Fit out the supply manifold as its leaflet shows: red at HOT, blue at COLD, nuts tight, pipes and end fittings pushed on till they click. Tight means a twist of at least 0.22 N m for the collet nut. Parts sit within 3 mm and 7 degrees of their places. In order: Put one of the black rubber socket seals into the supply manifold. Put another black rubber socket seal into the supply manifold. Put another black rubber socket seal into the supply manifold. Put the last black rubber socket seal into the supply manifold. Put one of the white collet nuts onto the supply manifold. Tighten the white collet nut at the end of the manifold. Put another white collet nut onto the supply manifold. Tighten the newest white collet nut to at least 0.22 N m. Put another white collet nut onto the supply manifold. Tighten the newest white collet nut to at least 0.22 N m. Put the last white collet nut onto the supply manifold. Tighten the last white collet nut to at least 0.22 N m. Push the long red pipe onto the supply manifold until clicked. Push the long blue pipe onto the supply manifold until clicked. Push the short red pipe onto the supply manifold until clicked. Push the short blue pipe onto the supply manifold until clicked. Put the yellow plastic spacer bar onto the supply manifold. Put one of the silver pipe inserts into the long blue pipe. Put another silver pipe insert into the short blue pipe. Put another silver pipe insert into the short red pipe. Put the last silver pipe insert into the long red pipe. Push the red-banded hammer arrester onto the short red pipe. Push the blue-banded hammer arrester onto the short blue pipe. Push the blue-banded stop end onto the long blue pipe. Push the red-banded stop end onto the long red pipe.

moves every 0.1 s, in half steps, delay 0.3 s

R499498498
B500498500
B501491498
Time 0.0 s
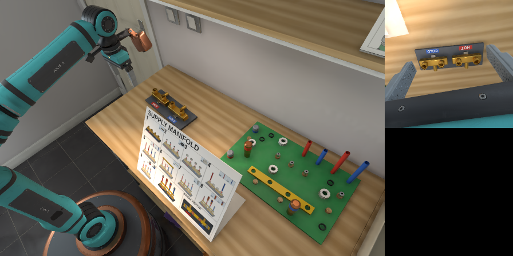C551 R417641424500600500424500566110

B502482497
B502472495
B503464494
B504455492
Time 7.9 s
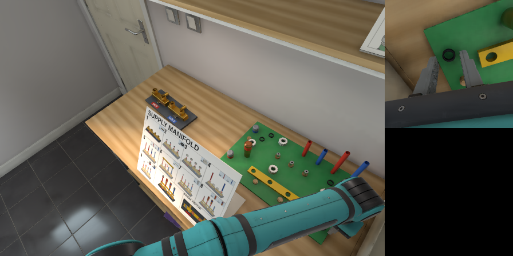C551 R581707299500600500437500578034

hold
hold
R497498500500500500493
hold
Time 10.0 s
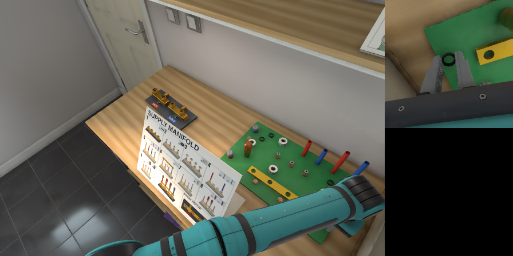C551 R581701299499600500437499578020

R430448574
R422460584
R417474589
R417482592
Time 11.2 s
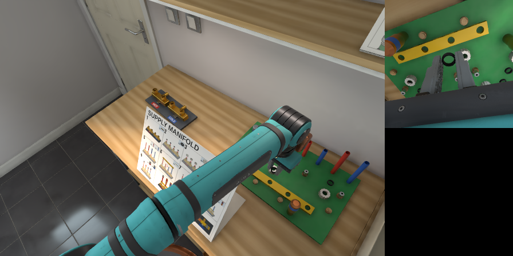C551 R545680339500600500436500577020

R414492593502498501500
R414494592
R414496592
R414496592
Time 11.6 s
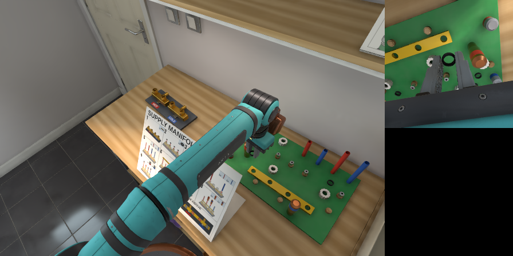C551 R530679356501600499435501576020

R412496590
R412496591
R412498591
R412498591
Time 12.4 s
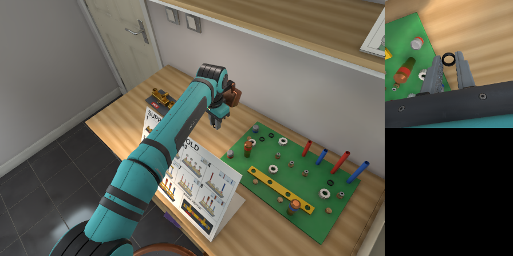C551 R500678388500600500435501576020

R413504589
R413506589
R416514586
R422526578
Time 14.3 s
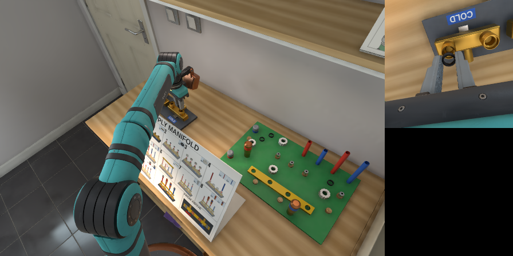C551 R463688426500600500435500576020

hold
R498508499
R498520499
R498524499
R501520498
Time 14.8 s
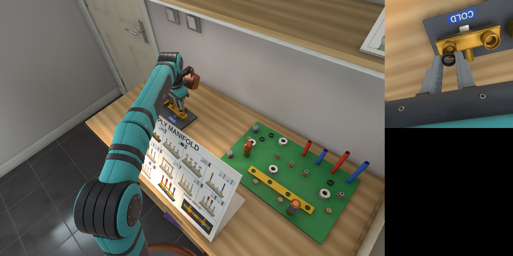C551 R464688426500600500435500576020

R500510497
hold
hold
hold
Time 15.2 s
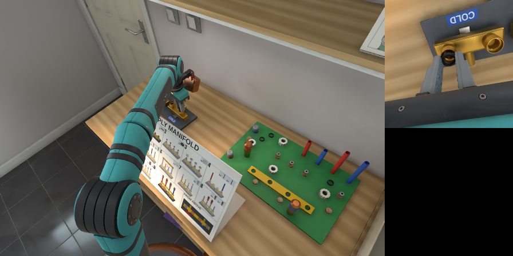C551 R464692426500600500435500576020

R501498498
R501502498
R501504498
R500506497
hold
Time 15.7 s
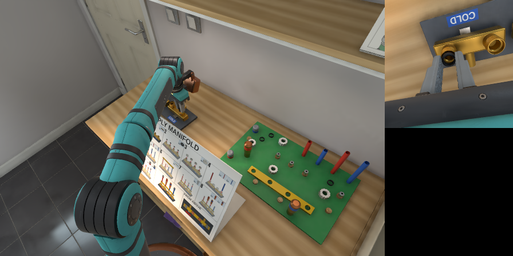C551 R464693426500600500435500576020

hold
hold
R500498497501500498510
hold
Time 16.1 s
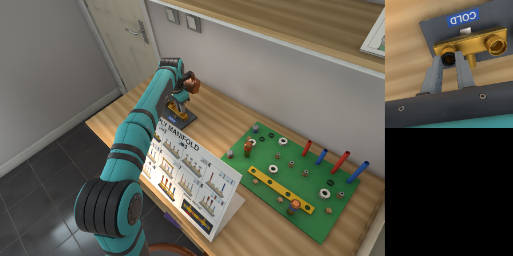C551 R464694426500600500435500576020

hold
R500496497500500500500
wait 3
R505490497
R515482492500500500503
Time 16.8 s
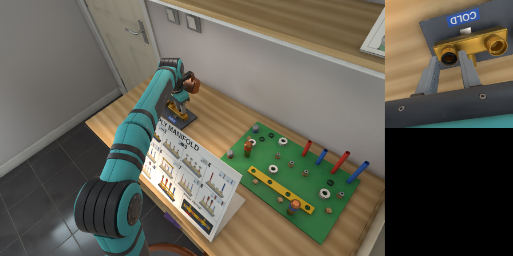C551 R464694426500600500435500576030

R540484481
R564490468500502500500
R590498456500504500500
R607498449500506500500
R616500446500508500500
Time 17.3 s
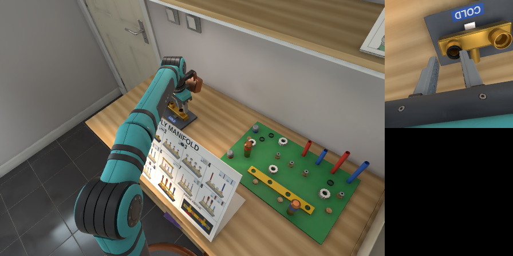C551 R468692425500600500435500576033

R618500444500508500500
R618500446500508500500
R619498445501508498500
R617498446500510497500
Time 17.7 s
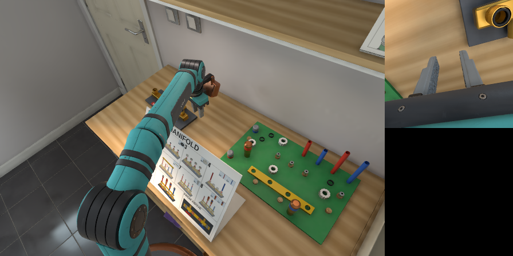C551 R486692416500600500438500578033

R618498445500510497500
R617498446498510499500
R618498445500508500500
R618496447500508500500
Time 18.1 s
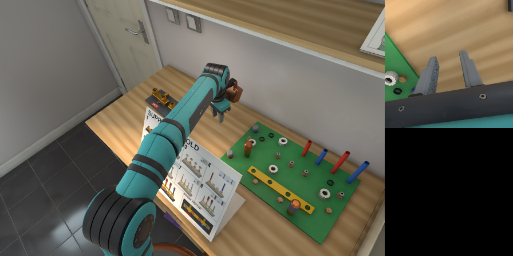C551 R507693407500600500442500582033

R617494445501508498500
R616498448499508497500
R610506451
R589526460
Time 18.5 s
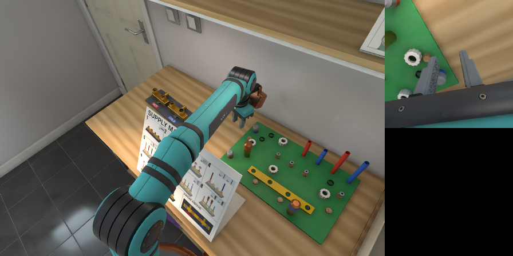C551 R528693398499600500447499585033

R567542470
R536546482
R517540491
R504524498
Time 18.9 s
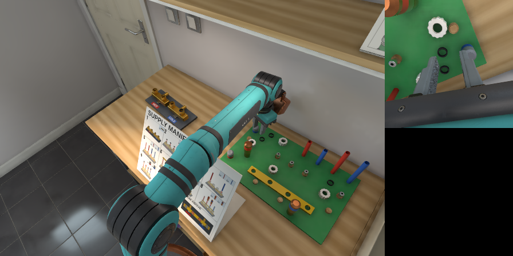C551 R548697389500600500449500586033

R499510497
hold
hold
hold
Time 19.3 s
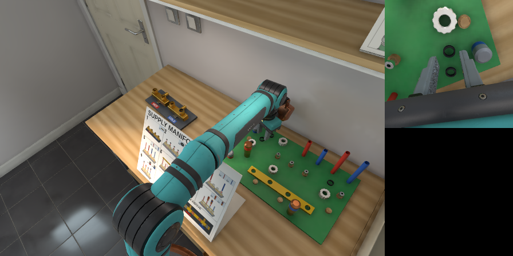C551 R550702389500600500449500586033

R500510500
R500520500
R500528500
R498528499
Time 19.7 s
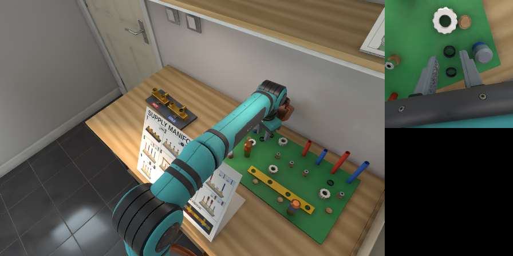C551 R550702388500600500449500586033

R499520497
R499512497
hold
hold
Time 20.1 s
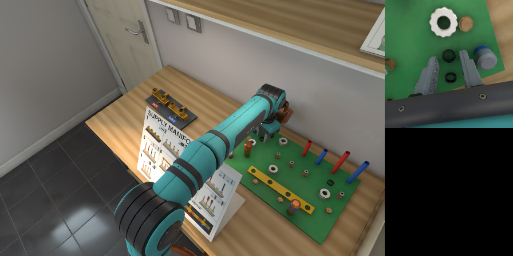C551 R550707389500600500449500586033

hold
R498498499500500500493
hold
hold
hold
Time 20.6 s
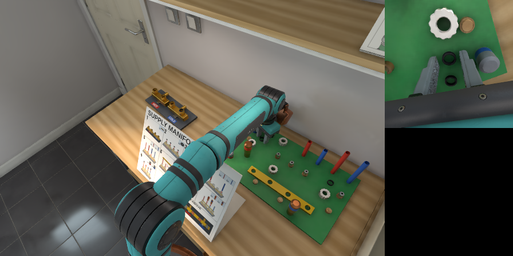C551 R550708389500600500449500586033

R499496497500500500486
hold
hold
hold
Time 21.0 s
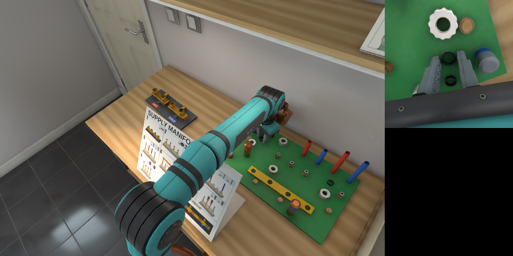C551 R550709389500600500449500586026

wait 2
R497476498
R490456497
R470446496
R446454496
R418468510
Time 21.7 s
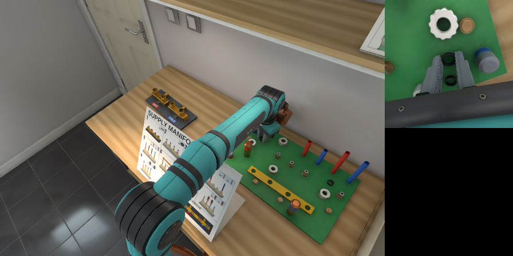C551 R550707389500600500449500586020

R399474526
R388480545502502501500
R384480555
R384480560
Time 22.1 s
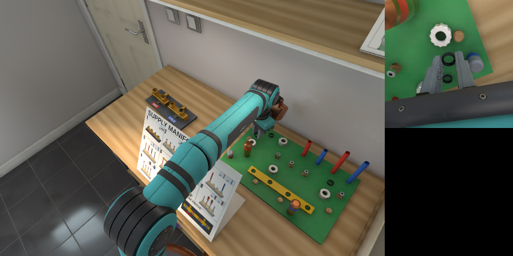C551 R542700389501600500449500586020

R386480561
R387480564
R389480565
R388480567
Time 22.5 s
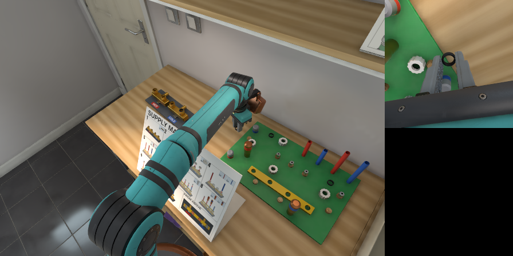C551 R522697398501600500450500587020

R387480564
R387480564
R387480564
R389480565
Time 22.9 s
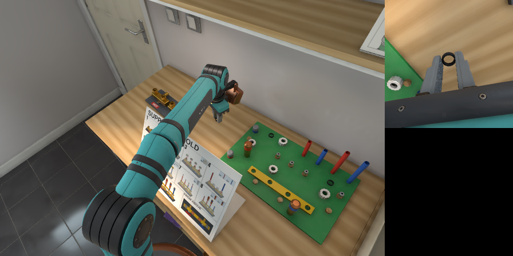C551 R502693410501600500450500587020

R389480565
R389480565
R389482565
R393486561
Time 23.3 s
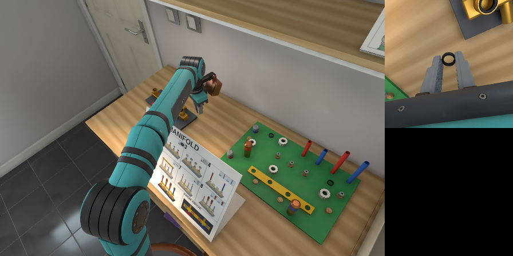C551 R482690422501600500450500587020

R404490555
R426494540
R452500528
R475502511
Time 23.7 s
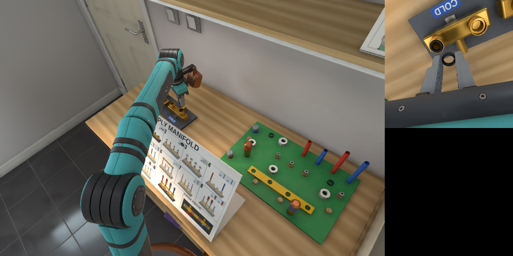C551 R460688435501600500450500587020

hold
hold
hold
R499508497
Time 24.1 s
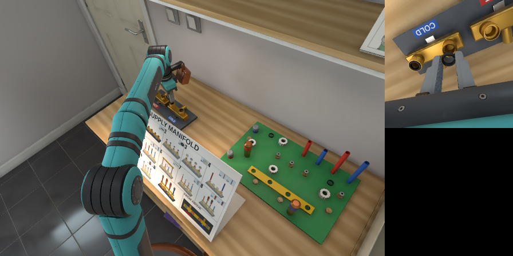C551 R452688440500600500450500587020

R499518497
R499522497
R501518498
R501510498500502500500
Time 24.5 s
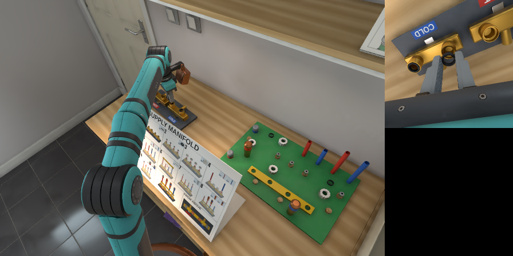C551 R451689440500600500450500587020

hold
R499498497
hold
hold
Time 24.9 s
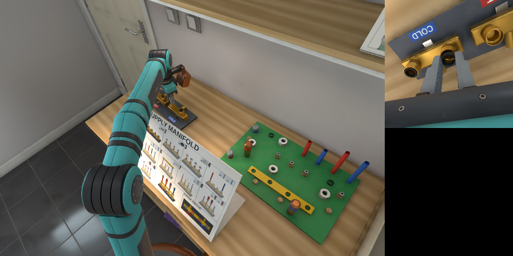C551 R452692440500600500451500587020

R499500497
R499502497
R499504497
R499504497
R499504497
hold
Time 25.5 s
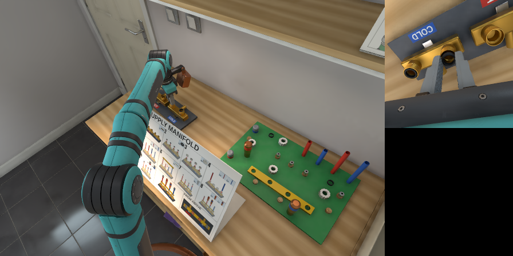C551 R451693440500600500451500587020

hold
R500498496500500500510
hold
hold
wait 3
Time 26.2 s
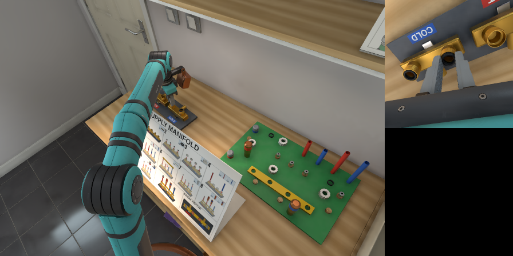C551 R451694440500600500451500587020

hold
hold
R505484496
R517472491500500500503
R544470479500502500500
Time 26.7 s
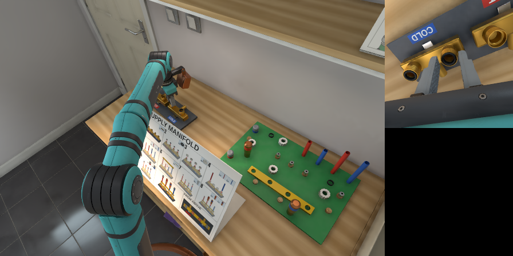C551 R451694440500600500451500587030

R574478466500506500500
R602490454500514500500
R616496447500522500500
R622502444500530500500
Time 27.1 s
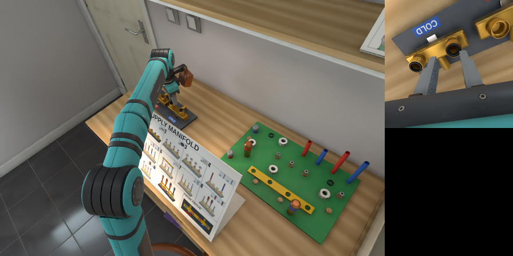C551 R456691438500600500451500587033

R624504444500536500500
R623506443501538498500
R624506444501540498500
R622506443501540498500
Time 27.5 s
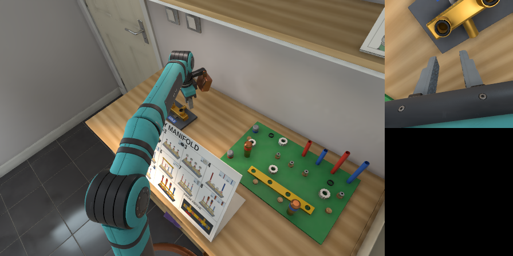C551 R479691428499600500467500594033

R623508443498540500500
R624508444498538500500
R623508445500538498500
R624508446500538498500
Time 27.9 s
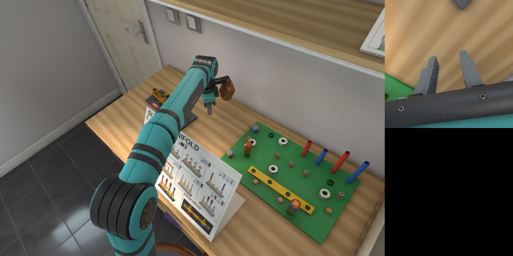C551 R498692419499600501488499599033

R622506445500540498500
R624508445500538498500
R625508443500536498500
R625508443500530498500
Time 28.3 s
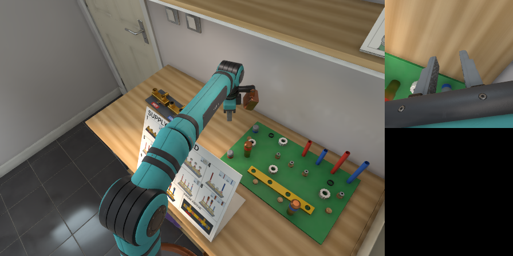C551 R523694409499600500515500599033

R622508444499522498500
R614514449500514500500
R603522454
R575528467
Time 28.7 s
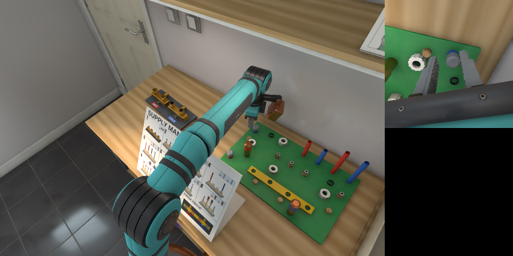C551 R542696400500600500533500595033

R543528479
R515518490
hold
R501500497499500498500
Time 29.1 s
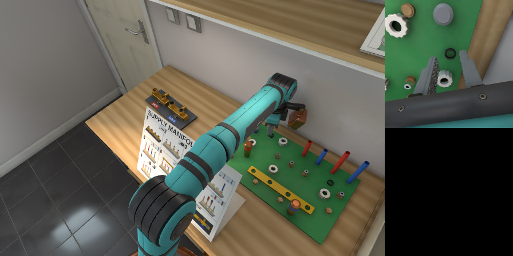C551 R559700393499600501537500593033

R500498500
hold
hold
hold
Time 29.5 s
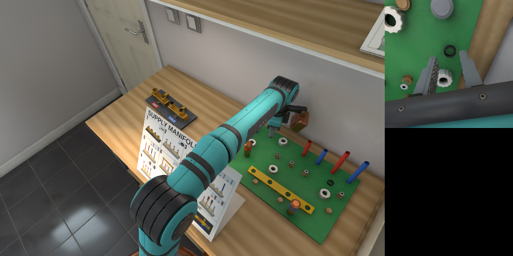C551 R560702392500600500537500593033

hold
R497496499
hold
hold
R499498498
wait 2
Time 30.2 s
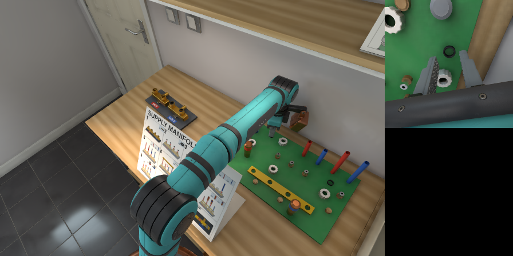C551 R560702393500600500537500593033

R499508498
R499520498
R500528500
R500528500
R499520498
R499512498
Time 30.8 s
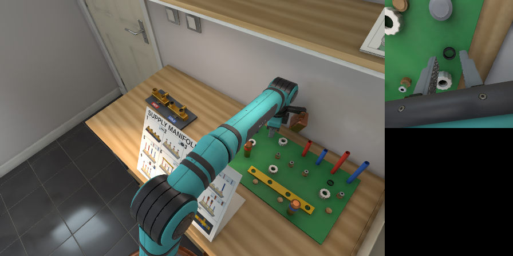C551 R560705393500600500537500593033

hold
hold
hold
R499498498500500500493
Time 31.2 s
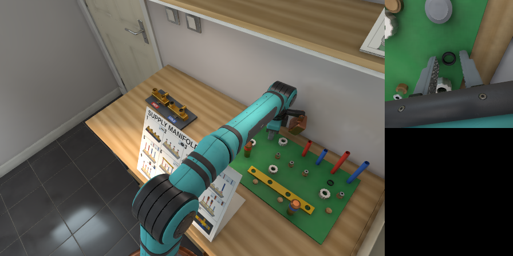C551 R560708393500600500537500593033

hold
hold
hold
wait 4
R499496498500500500486
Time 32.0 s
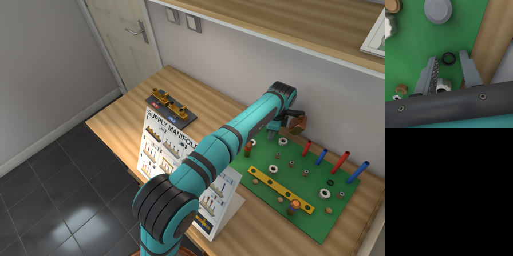C551 R560709393500600500537500593028

hold
hold
hold
hold
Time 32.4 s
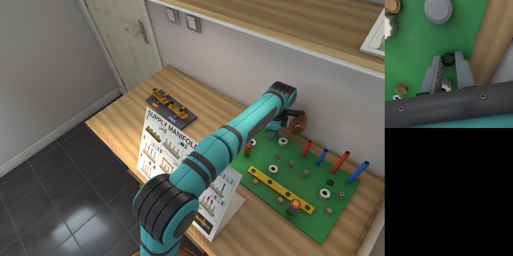C551 R560709393500600500537500593020

hold
R497476499
R492454501
R474436510
R452436521
R426446536
R406454545
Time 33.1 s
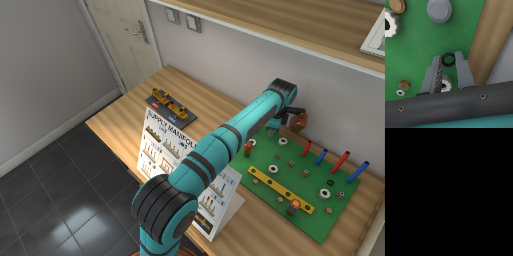C551 R560704393500600500537500593021

R391466551
R386476554
R384484554
R383490557
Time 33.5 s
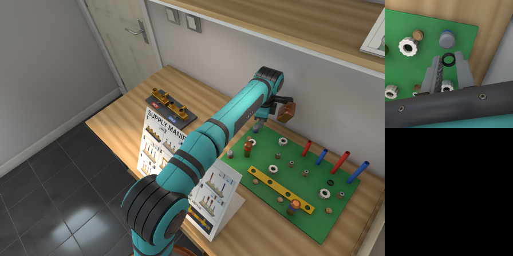C551 R547695400500600500537500593021

R383490557
R382490555
R382490555
R382490555
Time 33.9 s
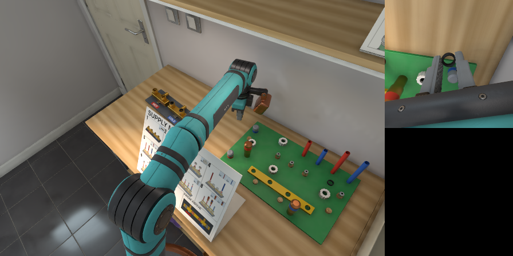C551 R523692411500600499537500593021

R383492557
R383492557
R383492557
R382490555
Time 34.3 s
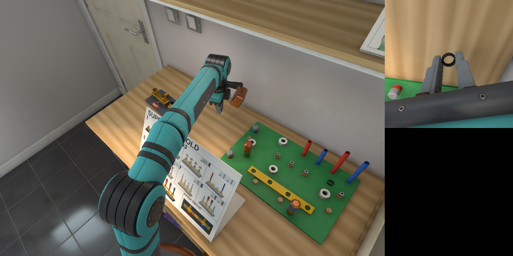C551 R505691420501600500537500593021

R382490555
R384490554
R385492556
R383492557
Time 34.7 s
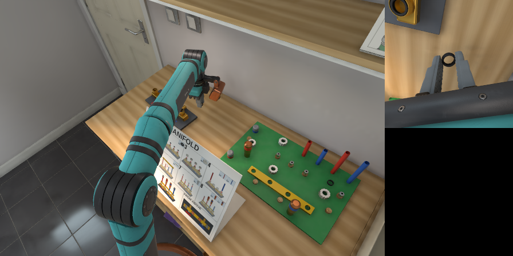C551 R484690431501600500537500593021

R383492557
R382490555
R389490552
R400494546
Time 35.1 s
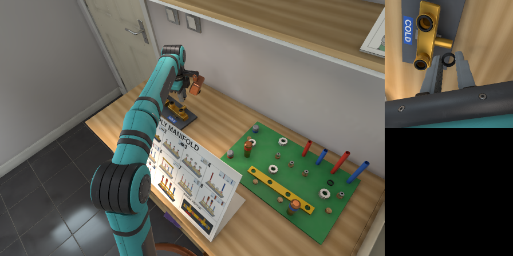C551 R463689441501600500537500593021

R423494534
R449494522
R474494510
hold
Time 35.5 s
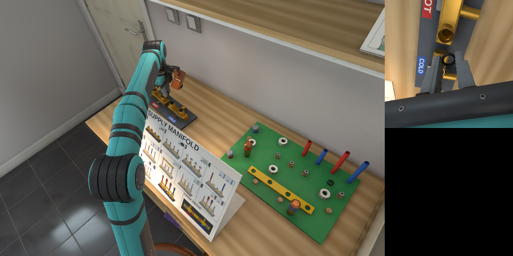C551 R444688451501600500537500593021

hold
hold
hold
hold
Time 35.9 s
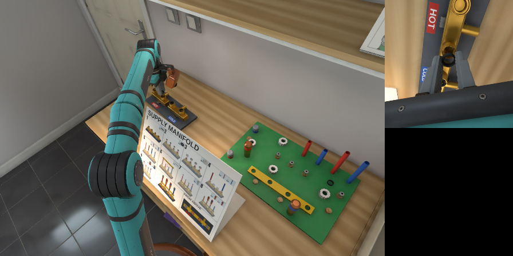C551 R439688453500600500537500593021

hold
R500496496
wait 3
R499510498
R499520498
R499526498
R501520497
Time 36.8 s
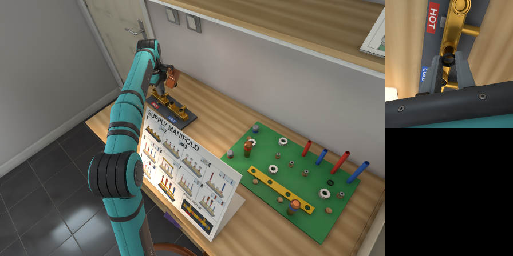C551 R439688453500600500537500593021

R501512497
hold
hold
hold
